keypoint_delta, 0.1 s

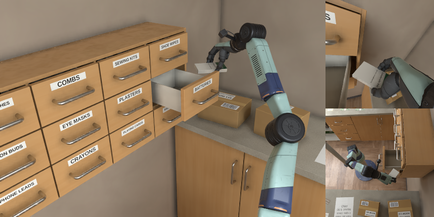R 198 467 1280, -39 92 8, -26 -19 95, 57, tips 15 11 124, 23 84 125, 6 82 125, -10 42 56, -22 41 51. Camera 1785, -2 46 89, 100 4 0

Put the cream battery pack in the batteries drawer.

R493485492503500514507505485t501520497i499490499m500490498r500500500l501499501
